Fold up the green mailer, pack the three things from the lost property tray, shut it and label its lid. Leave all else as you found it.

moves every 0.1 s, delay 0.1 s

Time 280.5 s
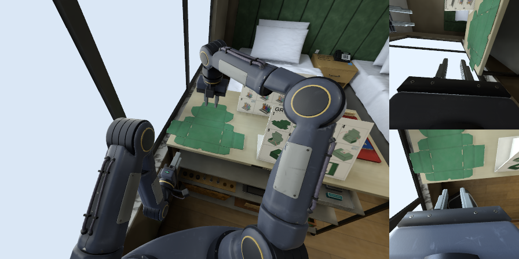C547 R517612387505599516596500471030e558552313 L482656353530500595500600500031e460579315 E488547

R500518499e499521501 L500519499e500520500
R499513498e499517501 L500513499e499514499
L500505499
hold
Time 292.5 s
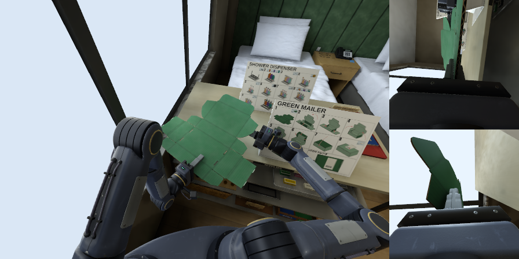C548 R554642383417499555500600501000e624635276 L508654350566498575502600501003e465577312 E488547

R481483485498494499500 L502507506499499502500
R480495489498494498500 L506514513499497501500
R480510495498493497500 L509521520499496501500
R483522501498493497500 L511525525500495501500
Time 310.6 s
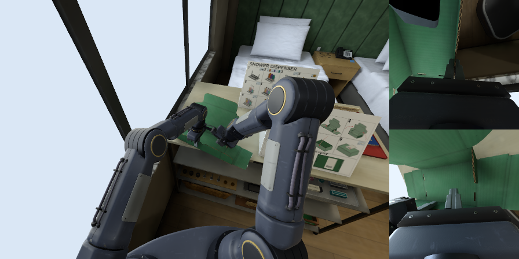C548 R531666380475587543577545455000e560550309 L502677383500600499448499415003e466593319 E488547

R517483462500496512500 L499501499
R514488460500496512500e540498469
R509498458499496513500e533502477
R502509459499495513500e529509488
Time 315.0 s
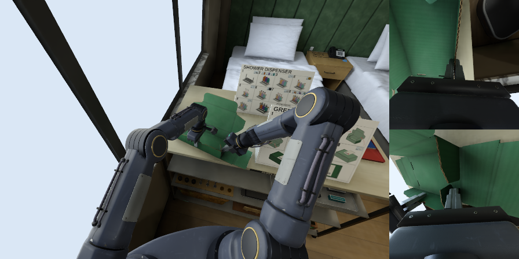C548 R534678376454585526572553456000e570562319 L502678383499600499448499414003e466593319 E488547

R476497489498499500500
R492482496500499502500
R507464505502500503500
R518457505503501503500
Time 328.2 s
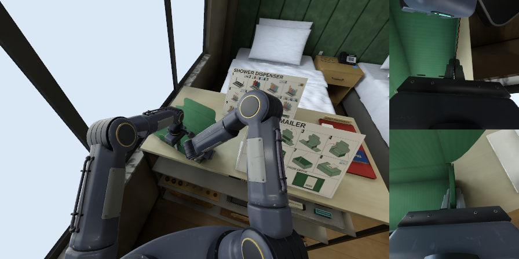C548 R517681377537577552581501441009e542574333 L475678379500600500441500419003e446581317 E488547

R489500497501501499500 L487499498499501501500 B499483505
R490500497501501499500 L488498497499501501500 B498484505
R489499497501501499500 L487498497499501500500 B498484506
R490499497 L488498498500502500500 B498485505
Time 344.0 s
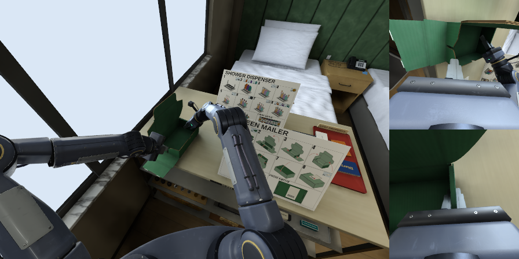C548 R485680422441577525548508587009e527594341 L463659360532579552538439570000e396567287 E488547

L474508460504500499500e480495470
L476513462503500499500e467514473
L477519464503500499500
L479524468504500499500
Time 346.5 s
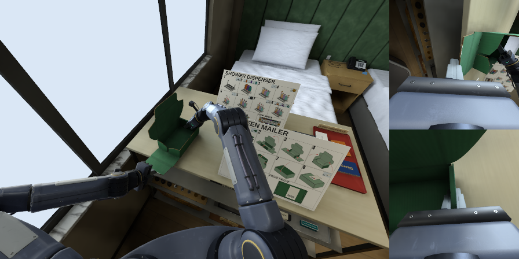C548 R485681422442577526548506588009e528594341 L452679347534571562534430562000e372599279 E488547

R499500498504500498500 L506476510
R500500498503500499500 L507478512
L509479514
L511478518e518479510
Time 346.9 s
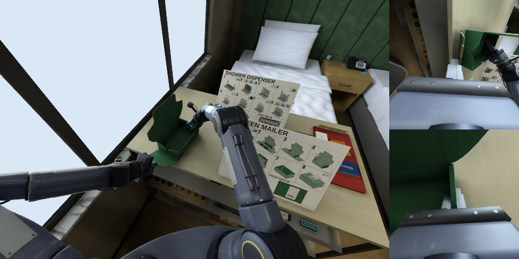C548 R485681422444577530548501588009e527592340 L455669352534571562534430562000e378587281 E488547

L513478522500500500520
L514484523
L513492521501500500540
L511499519501500500540
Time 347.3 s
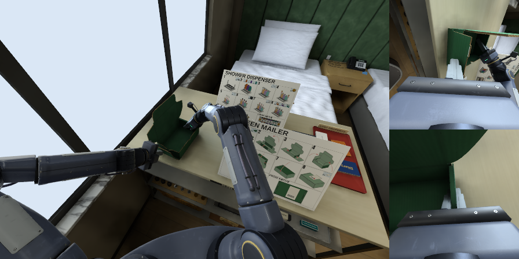C548 R485681422444577530548501588009e527591340 L460662362534571562534430562000e386578286 E488547

L510504518500499501540
L509508516500497503540
L508511514499495507500
L506512514498493510500
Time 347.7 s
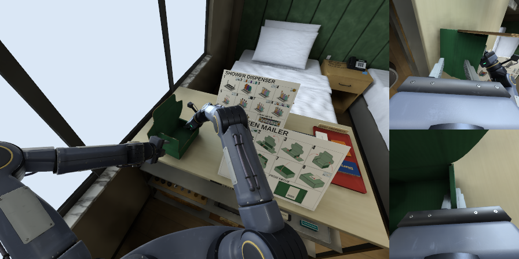C548 R485681422444577530548501588009e527591340 L465664369530572562535431563056e391580294 E488547

L505511514498491513494e528504526
L503510512496491515500e532503525
L502510510494492515490
L500509506494494513500
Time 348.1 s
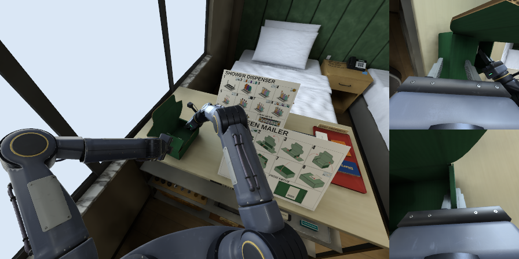C548 R485681422445578530548500588009e527591340 L467669376504580560540444572050e407581307 E488547

L498506502495496510500
L497505501495497509500
L497505502495497509496
L497504501495497508500
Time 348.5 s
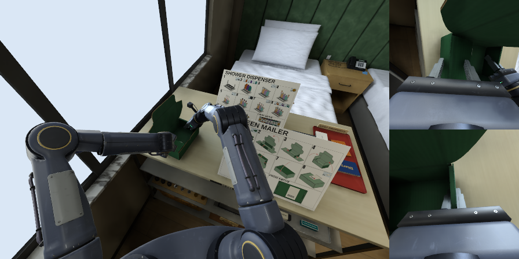C548 R485681422445578531549500587009e527591339 L466672377489584553543456579047e415581311 E488547

R499499498 L497504501496498508500
L497505501496498509500
L497505500496498509496
L496505500496498508500
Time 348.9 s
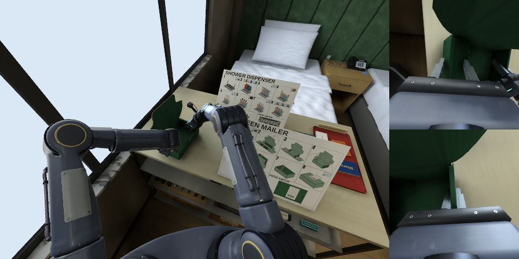C548 R485681422445578531549500587009e527591339 L465673377478585548545466582044e420582313 E488547

L495505500496498508497
L495505500496498509500
L495505500496498510495
L493506498495498513500
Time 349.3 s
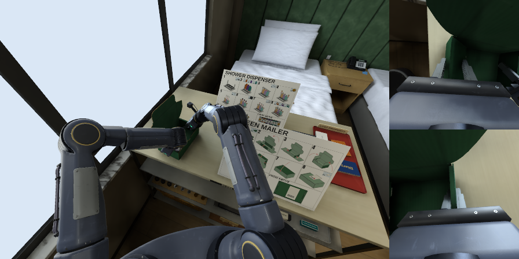C548 R485681422445578531549500587009e526591339 L463675377464584541547479586036e428585317 E488547

L492507498495498516500
L490506498494499518500
L490504498494499516500
L494502498496499509500
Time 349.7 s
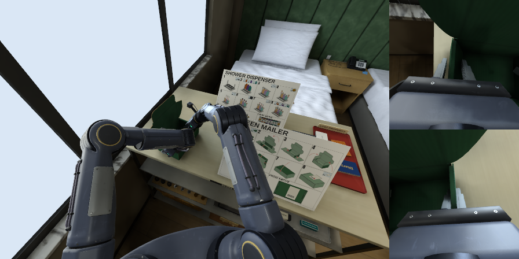C548 R485681422445577530548500587009e526591339 L460678377446577534548496587036e437588319 E488547

L498500499499500503500
hold
L499500499500500500464
hold
hold
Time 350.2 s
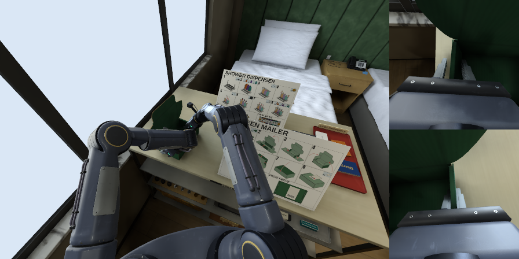C548 R485681422444577530548500587009e527591339 L459678377442575532548500588036e440590320 E488547

hold
hold
hold
hold
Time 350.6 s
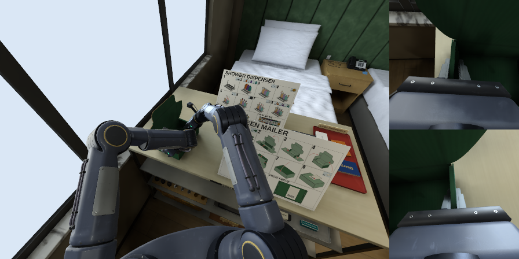C548 R485681422445578530548500587009e526591339 L459678377442575533548499588018e440590320 E488547

hold
hold
hold
hold
hold
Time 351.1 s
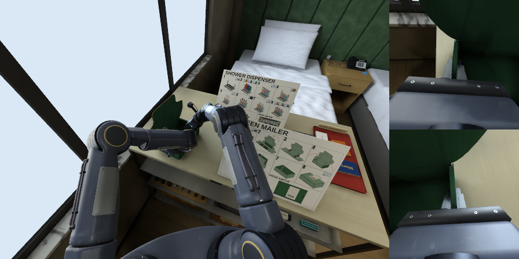C548 R485681422445578531549500587009e527591339 L459678377442575532548500587009e440590320 E488547

L500507500500499500506
L500513500
L500519500
L500523500500500500506
L500516500
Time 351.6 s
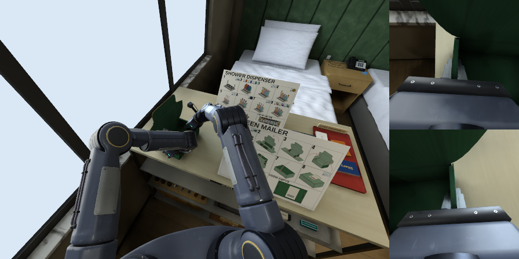C547 R486681423445578531549500587009e526591340 L459681377443575532549500587010e440592321 E488547

L499514500
hold
hold
hold
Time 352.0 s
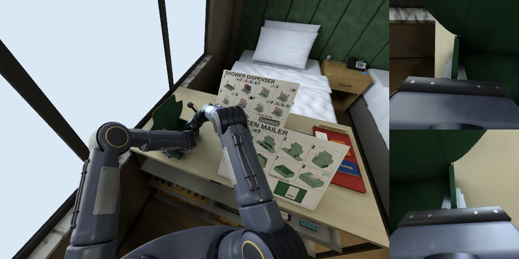C547 R486681423445578531549500587009e526592340 L459681377443576531549500587010e440592322 E488547

L500506500501500501490
R498499498500499501515 L501500500500500500500
L501498500
hold
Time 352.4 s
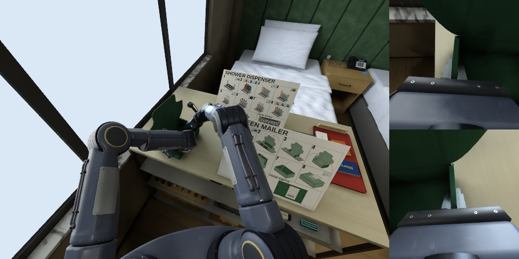C548 R486680422445578531549500587015e527591339 L459681377444577531549501587010e440591321 E488547

hold
R499497498
R505485496500500500500
R512471494499500497500e498479491
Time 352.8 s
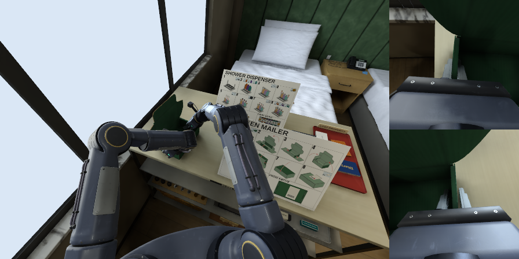C548 R486680421444577530548501588024e527590339 L459681377444576531549500587009e440591320 E488547

R516463492497499492500e490476487
R516462491494499488500e484481488
R514461494492500486500
R512461495492501486500 L500499499
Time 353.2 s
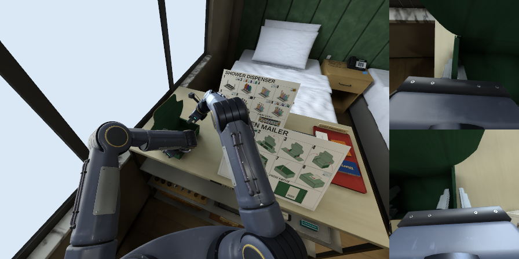C548 R493664419455586524548500588024e524580334 L459680377443576531548500587009e440591321 E488547

R510460493494504489500 L499496499
R508461490496507493500 L498491498
R507464482497508496500 L496486496500502500500
R506470474497509498500 L492482494500504500500
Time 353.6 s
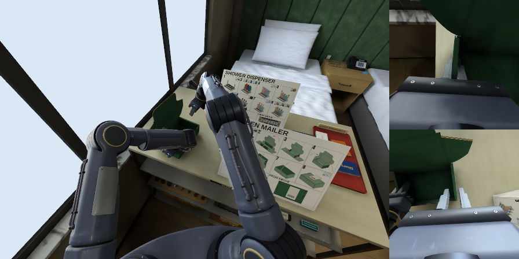C548 R497647415469593520554500584024e519573328 L459678376443576531549500587009e440590320 E488547

R505476467498510499500 L485479491500506500500e477482490
R505482462498511498500e491469466 L480479488501509500500
R504487459498511498500e491473465 L475483486501511500500
R504489458498510498500e494475465 L471487484500513500500
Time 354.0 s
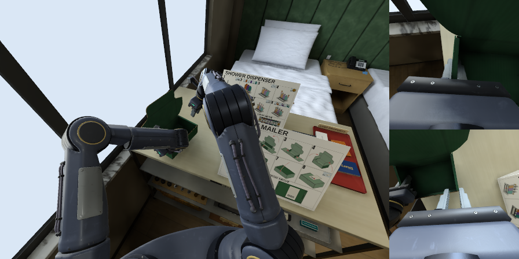C548 R500637398475594521568502573024e516556311 L450669372448576539561500579009e427579313 E488547

R504489457498510498500e496477464 L468492482500515499500
R504490457498510498500e496480464 L467496481500516500500
R504490458498510498500 L467498481500516500500
R505490458497511498500 L467499482500516500500
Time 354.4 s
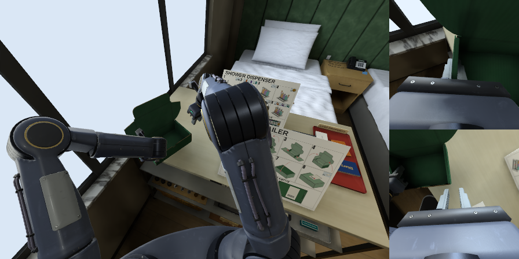C548 R501633382480595522578502563024e515548298 L438667365458576549576500565009e415572305 E488547

R505490458497511499500 L467500482500516500500
R505490459498510499500e499489463 L470500482500516500500
R505490459498510498500 L473499483500515500500
R504490458498510498500 L476499485500514500500
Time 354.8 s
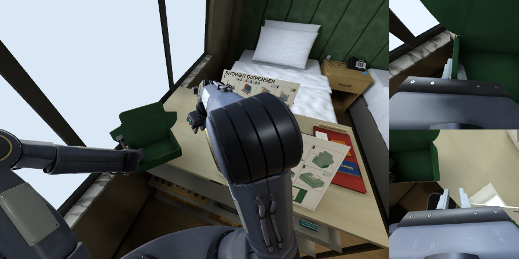C547 R503628361486597522588502547024e516540277 L422667357473576559591500541009e400564287 E488547

R504490458498510498500 L480499488500512499500
R505490457497511498500 L484499489500510500500
R505490458497511498500e499500459 L489499492500507500500
R505490461498510498500e498502460 L493500494500505500500
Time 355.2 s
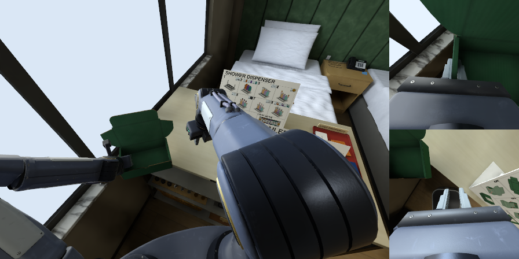C547 R505624343492598521595501532024e517538259 L415667352483577562597500526009e395561277 E488547

R503494476e499502476
R502498492 L500499499
hold
hold
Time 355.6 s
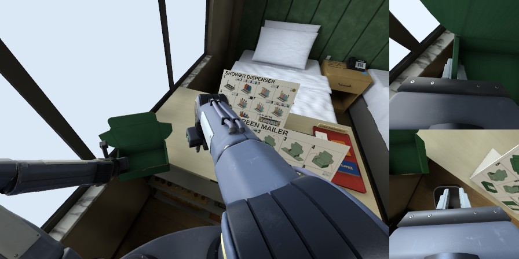C547 R506622337494598520596500528024e517539252 L414667352484576562597500524009e394561276 E488547

hold
B498498501
B494494502
B489490504
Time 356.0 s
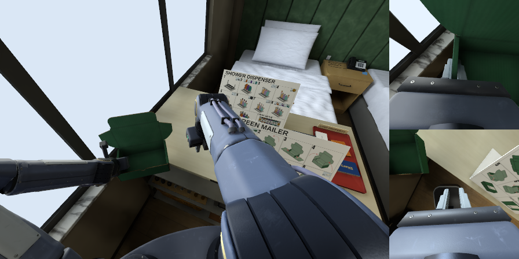C548 R506622337494598520596500528024e517539252 L414667352484577562597500524009e394561276 E488547

B484486506
B480482507
B477478508
R501500499 B473474510
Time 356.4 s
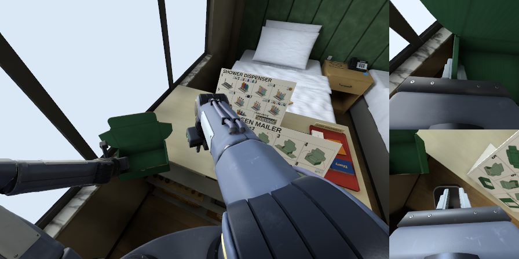C547 R506622337494598520596500528024e516539253 L414667352484576563597500524009e393561277 E488547

B469470512
B466468513
B462465514
B458462515
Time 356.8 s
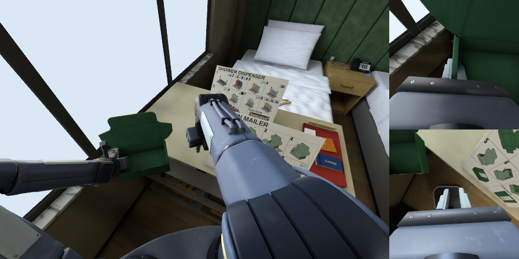C548 R506622337494598520596500528024e515539253 L414667352484577562597500524009e392561278 E488547

B456459516
B455457517
B454455517
B452454518
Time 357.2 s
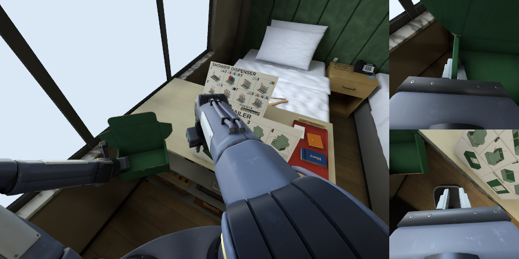C547 R506622337494598520596500528024e515539254 L414667352484576563597500524009e391561279 E488547

B449452519
B448451519
B447450519
B447450520
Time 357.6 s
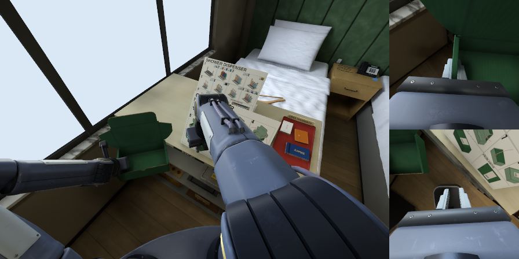C547 R506622337494598520596500528024e514539254 L414667352484576563597500524009e391561279 E488547

B447450520
B448450519
B450453518
B451453518
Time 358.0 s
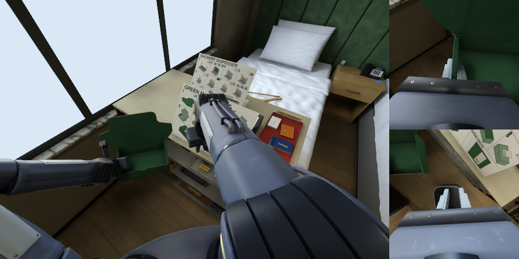C547 R506622337494598520596500528024e514539255 L414667352484576563597500524009e391561279 E488547

B452455518
B453456518
B457459516
B458460515
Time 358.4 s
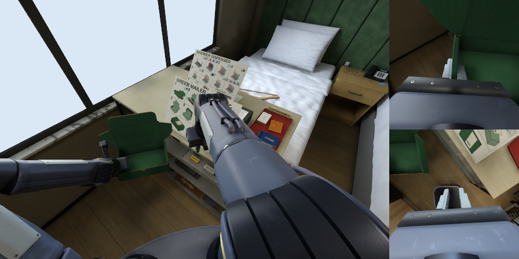C547 R506622337494598520596500528024e514539254 L414667352484576563597500524009e391561279 E488547

B461463514
R500499499500501500500 B464466514
R501499499 B468470512
R500500500500500500500 B471473511
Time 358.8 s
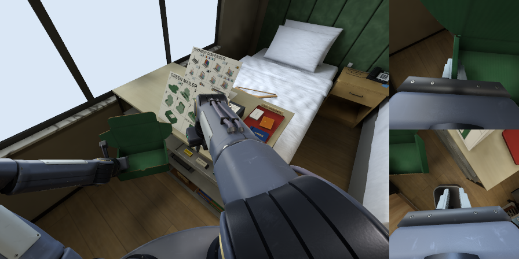C547 R505622337494598520596500527024e515539254 L413667352484576563597500524009e392561278 E488547

B475477509
B480482507
B484485506
B489489505
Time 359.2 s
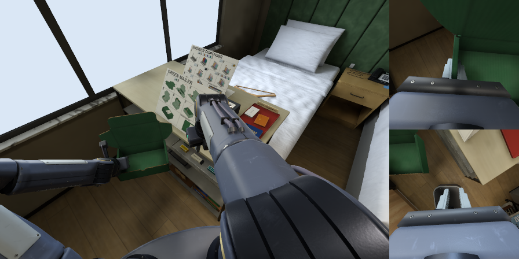C547 R506622337494598520596500527024e516539253 L413667352484576563597500524009e393561277 E488547

B492492503
hold
hold
hold
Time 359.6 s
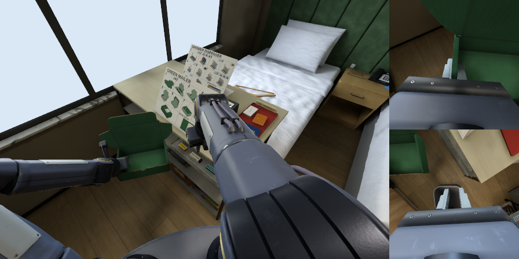C547 R506622337494598520596500527024e517539253 L413667352484576563597500524009e394561276 E488547

hold
R501499499
hold
hold
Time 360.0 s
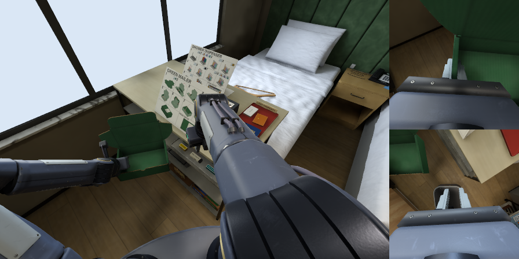C547 R506622337494598520596500527024e517539252 L414667352484576562597500524009e394561276 E488547

hold
B500497501
B499492504
B498485508
B498479511
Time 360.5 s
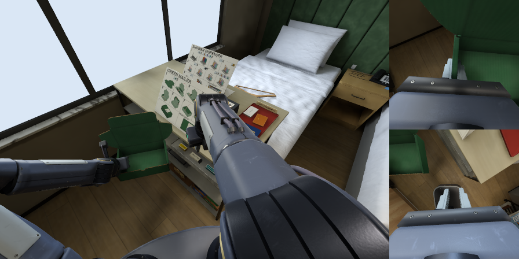C547 R506622337495598520596500527024e518539252 L414667352484577562597500524009e395561276 E488547

B497473514
B496467517
B496461520
B496456522
